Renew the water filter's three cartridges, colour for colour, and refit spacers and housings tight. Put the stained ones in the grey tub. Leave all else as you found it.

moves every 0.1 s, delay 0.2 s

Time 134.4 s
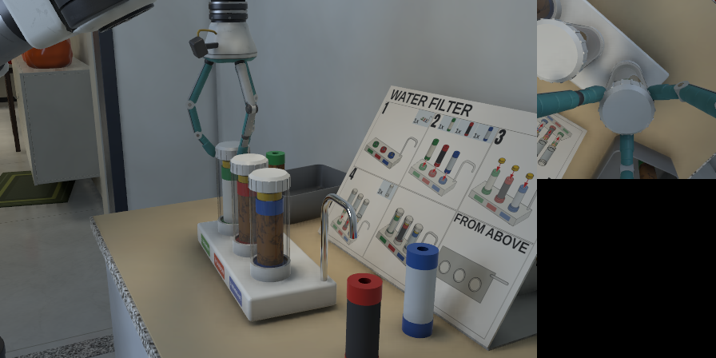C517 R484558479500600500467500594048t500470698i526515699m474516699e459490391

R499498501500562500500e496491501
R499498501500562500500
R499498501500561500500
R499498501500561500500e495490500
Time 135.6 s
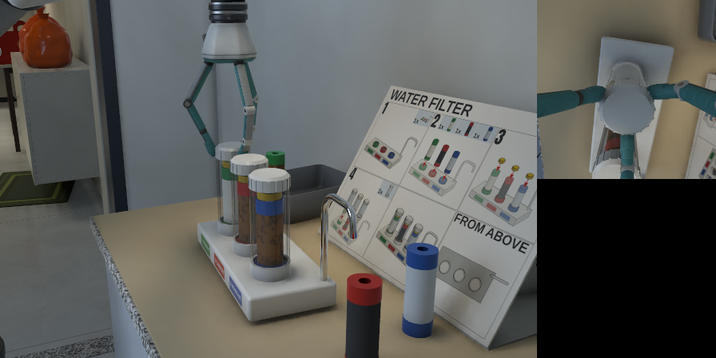C517 R484558479500600500599500488048t500470698i527514699m475516699e454480393

R499498501500521500500i460481484m535474484
R499498501500519500500
R499498501500514500500
R499498501500511499500i459483484m534472484
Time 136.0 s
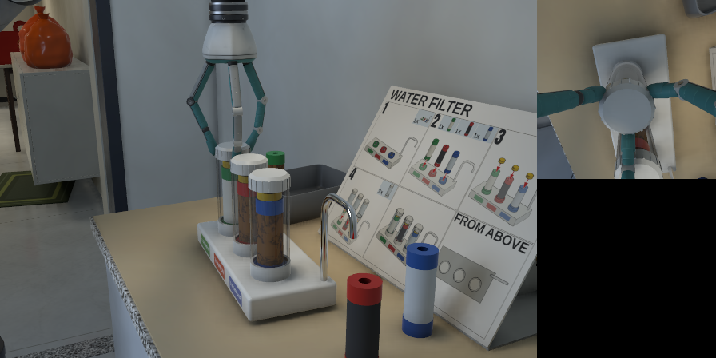C517 R484558479500600500592500462048t500470698i528514699m475517699e453478393

R499498501500508499500
R499498501500507500500i457486484m532470484
R499499501500499500500
Ri455488484m529468484
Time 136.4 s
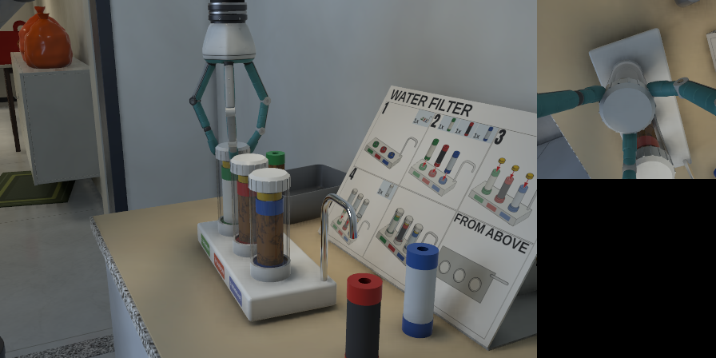C517 R484558479500600500588500452048t500470698i529512699m477518699e453477393

hold
hold
Ri455488484m530467484
Rt500523493i466486488m527477488
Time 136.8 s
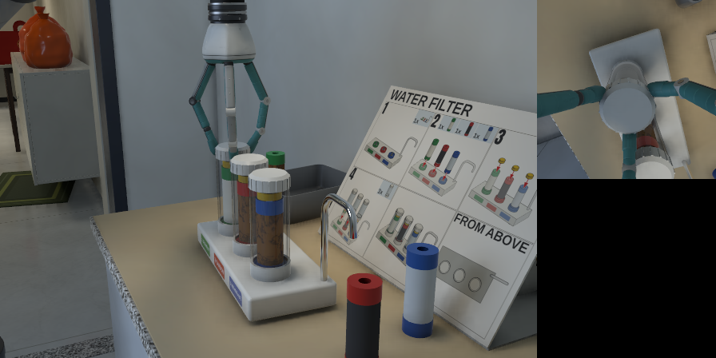C517 R484558479500600500589500454048t500470698i529513699m476517699e453478393

Rt500509498i486496497m510490497
R499499501500500500500t500499500i500501500m499500500
R499498501t500499500i501501500m499500500
R499497501t500499500i501501500m498501500
R498490501500500500500t500499500i501501500
R498482501t500496500i503503500m495502500
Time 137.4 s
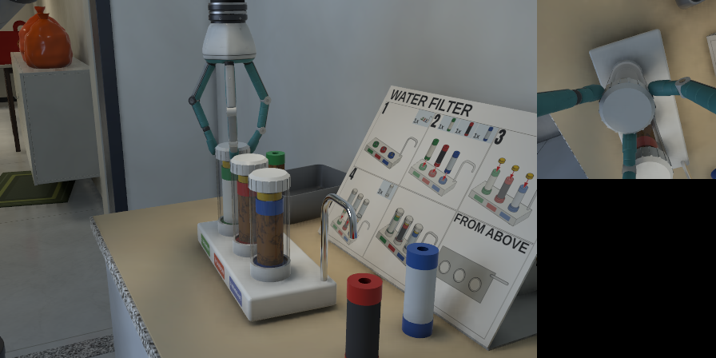C517 R484558479500600500589500455053t500467698i531514699m474519699e453478393

R499473498500505500500t500490500i505505500m491503500
R500469495499511500500t500493501i504505500m492502500
R502471490500517500500e489490494
R504477486500520500500i501502501m498500501
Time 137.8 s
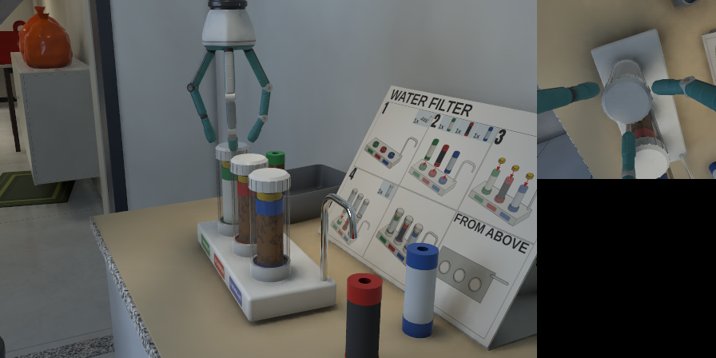C517 R484550478500600500587500450068t500459699i535519699m466521699e452476393

R505485482500522500500
R506492481499523500500
R506496481499523500500
R505499481499522500500
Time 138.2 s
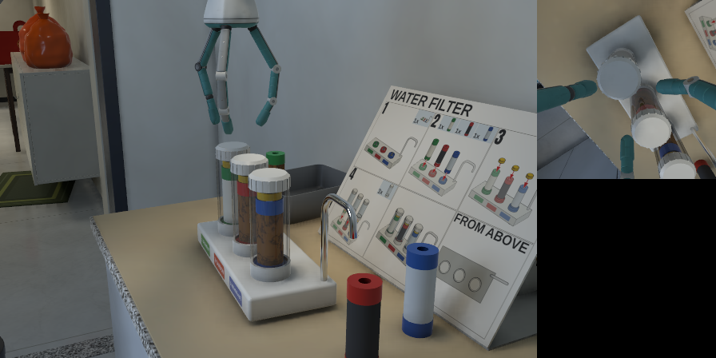C517 R486544472500600500571500429071t500459699i537521700m464522700e448474389

R505501480500522499500e496514483
R505503480500522499500e498518482
R506507479500523500500
R506510480500522500500
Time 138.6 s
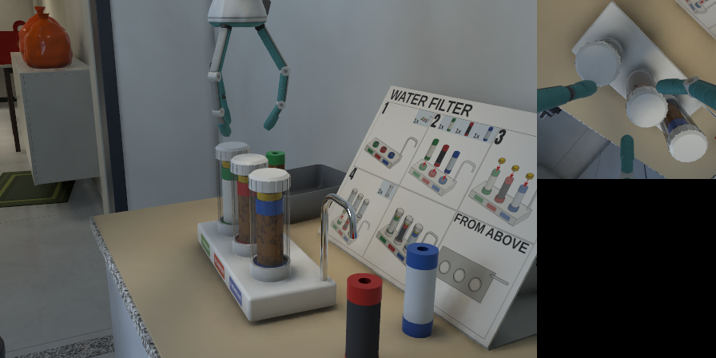C517 R489545465500600500549500413071t500459699i536521700m464522700e446477384

R505513484500518500500
R502512490499513500500
R500509495499507500500
hold
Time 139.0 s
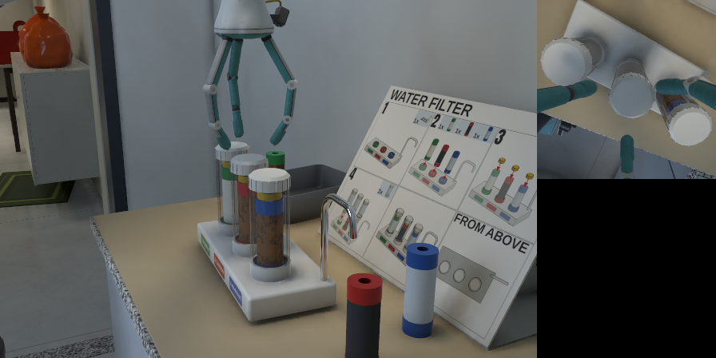C517 R491549459500600500529500404071t500459699i536521700m464522700e445481380

R499500500500501499500
hold
hold
R499507501t500502501i498499500m502498500
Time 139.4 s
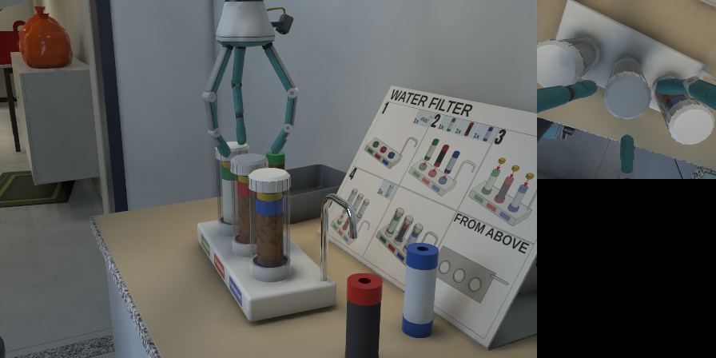C517 R491550458500600500525500403071t500459699i536521700m464522700e445482379

R499515502t500505501i495498500m504497500
R499519501t500505500i495498500m504497500
R500516501t500506500i495497500m505497500
R499509500t500506500i495497500m505497500
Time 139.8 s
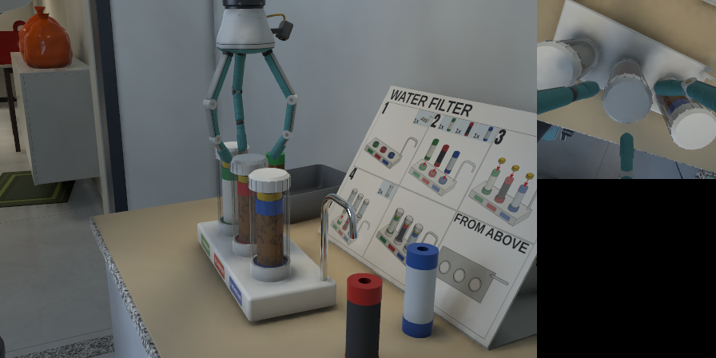C517 R491555459500600500525500403062t500463700i532519700m467519700e446483379

R499505501t500506500i495497500m505497500
Rt500501500i495497500m505497500
R499501501500499500500t500503499i498498499m502498499
R498500500500495500500t500514496i484490495m517490495
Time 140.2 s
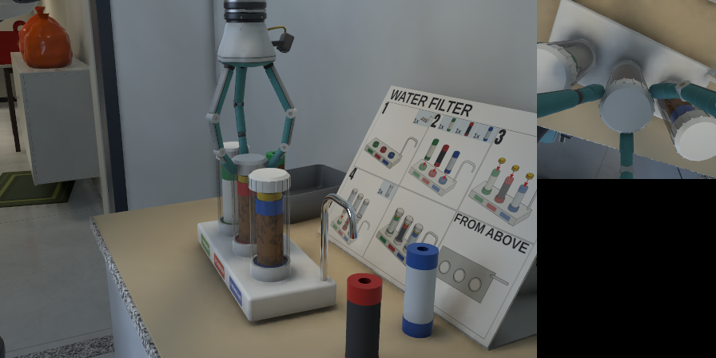C517 R492557459500600500525500403052t500468700i528517700m472516700e446485379

R498500501500489500500t500527492i469482489m531482489
R498500501500480500500t500534489i460476483m541477483e500503499
R498499500500471500500i462474484m542479483
R498499500500460500500i465472484m544481482
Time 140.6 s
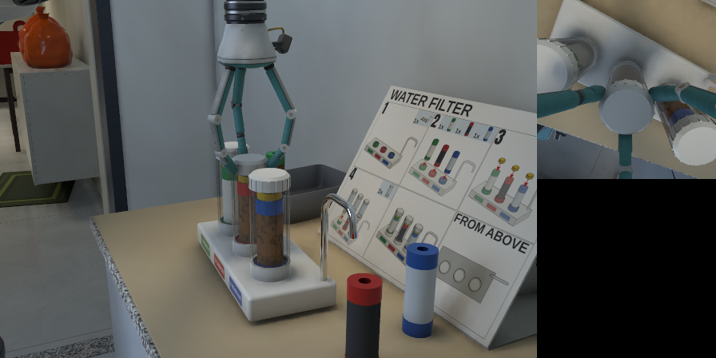C517 R492558459500600500535500406049t500470699i524519699m471513699e447485379

R498499499500450500500t500532490i466471484m544482483e502508497
R498499500500439500500
R498499500499432500500
R499499501500428500500e504511498
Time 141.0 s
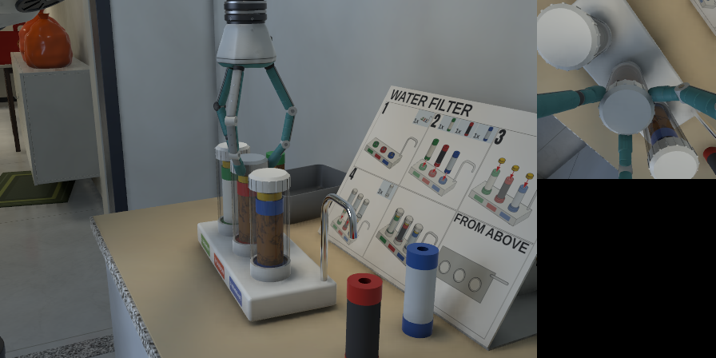C517 R491558459500600500580500440048t500470699i527516699m474516699e447487378

R499499501500427500500i461475484m540478484
R499499501500427500500
R499499501500427500500e503510498
R499499501499427500500
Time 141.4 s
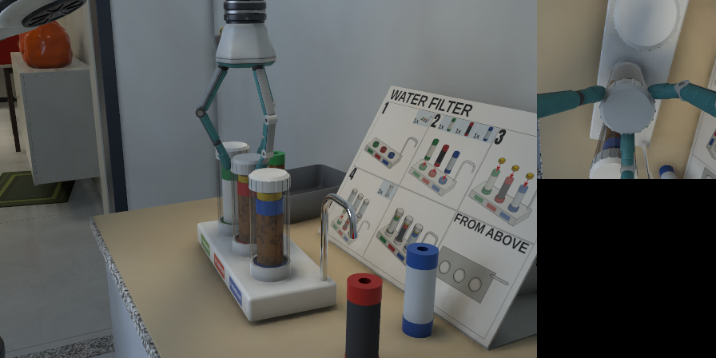C517 R491558458500600500597500523048t500470699i527515699m474516699e448491378

R499499501499427500500
R498499502499427500500e503508499
R498499502500427500500
R498499501500427500500
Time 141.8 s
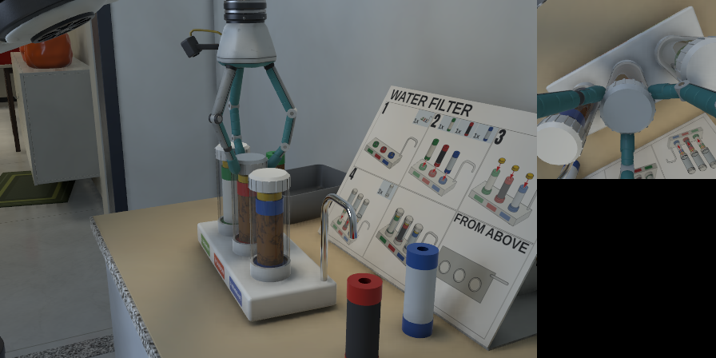C517 R492558458500600500553500585048t500470699i527515699m474516699e449493378

R498499501500427500500i461476483m540478483e502508499
R498499501499427500500
R498499502499427500500
R498499501500427500500e502508499
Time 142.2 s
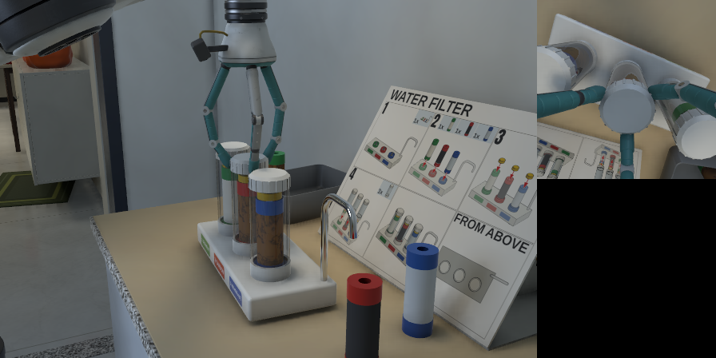C517 R492557458500600500458500591048t500470699i527516699m474516699e451496377

R498499501500427500500
R497499501500427500500e500507497
R497499501500427500500
R498499501500427500500e501507498
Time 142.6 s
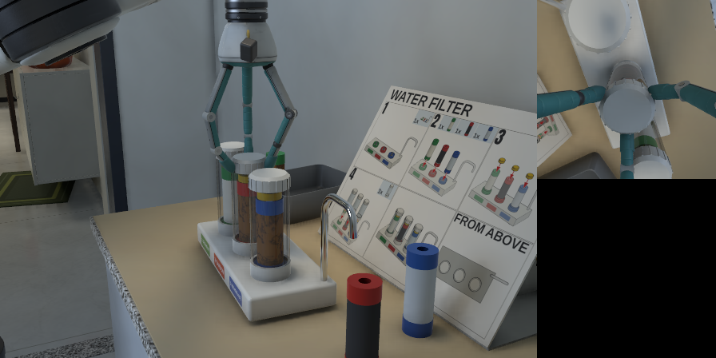C517 R492557459500600500403500524048t500470699i527516699m474516699e452498378

R498499500500429500500
R498499500500436500500
R498499500500448500500e500506498
R498499500500467500500
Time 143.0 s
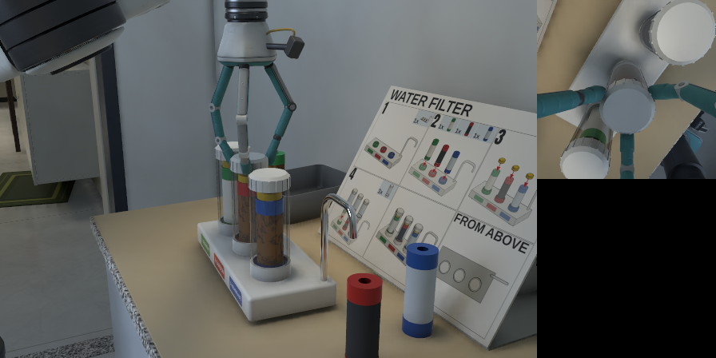C517 R492557459500600500418500442048t500470699i527515699m474516699e453500378

hold
R498499500500495500500
Rt500532490m539477484
hold
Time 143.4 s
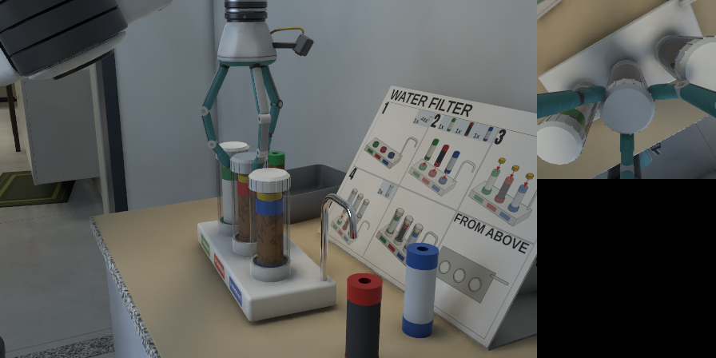C517 R492557459500600500438500421048t500470699i527515699m474516699e453501378

Rt500524493i469482489m530482489
R498499500500502500500t500508498i489494497m511494497
R498499500500503500500t500499500i501500500m500501500
R499499500500505500500t500499500i501501500m499501500
R499499501500509500500t500499500i501501500m498501500
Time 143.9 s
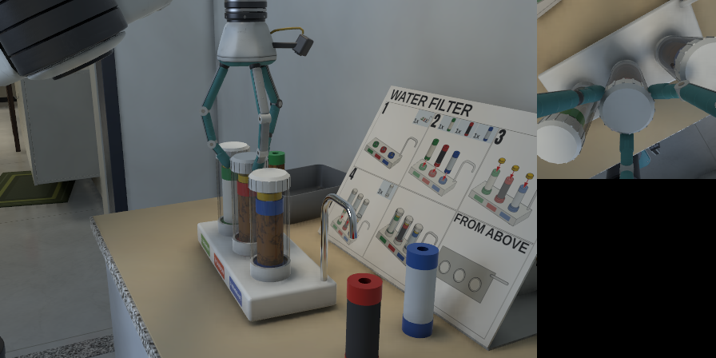C517 R491557459500600500438500422050t500469699i528515699m474516699e453501378

R499499501500518500500t500499500i501502500m498501500
R499499501500530499500t500496500i504503500m495502500
R499499501500546499500t500495500m496502500e498497499
R498499501500560499500t500497500
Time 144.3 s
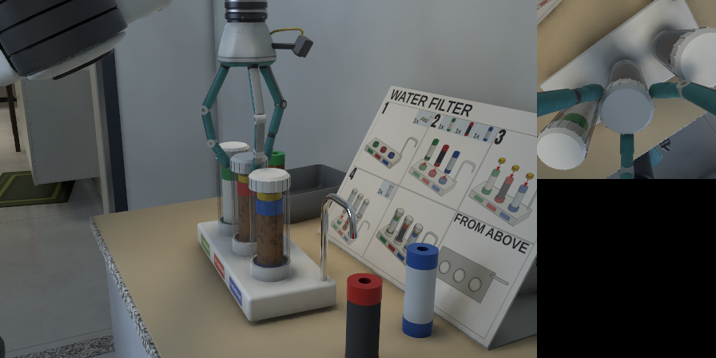C517 R492557458500600500427500432055t500466699i530517699m471517699e453501377

R498498501500568500500e497494499
R498499501500571500500
R499498501500572500500m499500500e497494499
R499499501500573500500
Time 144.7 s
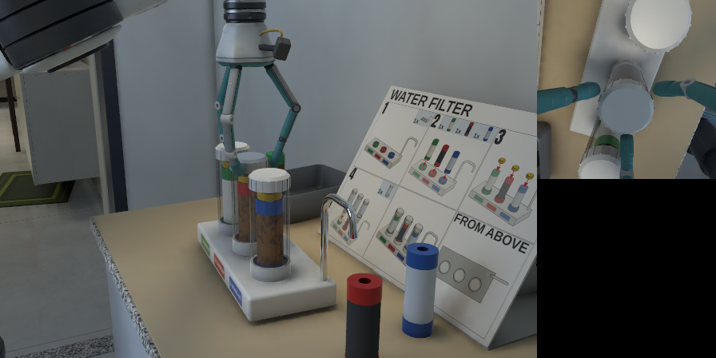C517 R492557459500600500400500507063t500462699i533519699m468519699e452498377

R499498500500573500500e496494498
R499499500500573500500
R499499500500572500500e496493499
R498499501500572500500
